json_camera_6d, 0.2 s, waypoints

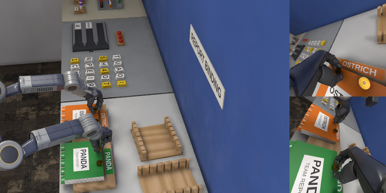R -186 208 1784, 0 82 57, 25 -55 79, 16, tips 14 32 123, 25 64 125, 5 62 124, -10 40 61, -21 39 55. L -223 59 1995, 0 82 57, -57 47 -68, 16, tips 16 -32 124, 23 -63 125, 5 -63 125, -10 -40 61, -21 -39 55. Base. Camera 2135, 0 -81 -58
{"right": {"position": [-0.186, 0.208, 1.784], "rotation": [-0.967, -0.140, 0.211, 0.253, -0.552, 0.794], "gripper": 0.016, "thumb": [0.014, 0.032, 0.123], "index": [0.025, 0.064, 0.125], "middle": [0.005, 0.062, 0.124], "ring": [-0.010, 0.040, 0.061], "little": [-0.021, 0.039, 0.055]}, "left": {"position": [-0.223, 0.059, 1.995], "rotation": [0.824, 0.324, -0.465, -0.567, 0.472, -0.676], "gripper": 0.016, "thumb": [0.016, -0.032, 0.124], "index": [0.023, -0.063, 0.125], "middle": [0.005, -0.063, 0.125], "ring": [-0.010, -0.040, 0.061], "little": [-0.021, -0.039, 0.055]}, "base": [0.000, 0.000, 0.000]}

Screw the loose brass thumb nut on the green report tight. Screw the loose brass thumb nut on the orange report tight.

{"right": {"position": [-0.186, 0.206, 1.784], "rotation": [-0.543, -0.480, 0.688, 0.839, -0.316, 0.442], "gripper": 0.001, "thumb": [0.018, 0.047, 0.119], "index": [0.022, 0.053, 0.122], "middle": [0.006, 0.056, 0.122], "ring": [-0.010, 0.040, 0.058], "little": [-0.021, 0.040, 0.052]}, "left": {"position": [-0.224, 0.057, 1.995], "rotation": [0.220, 0.564, -0.796, -0.975, 0.131, -0.177], "gripper": 0.002, "thumb": [0.014, -0.048, 0.118], "index": [0.023, -0.057, 0.123], "middle": [0.006, -0.056, 0.122], "ring": [-0.010, -0.041, 0.057], "little": [-0.021, -0.040, 0.052]}, "base": [0.000, 0.000, 0.000]}
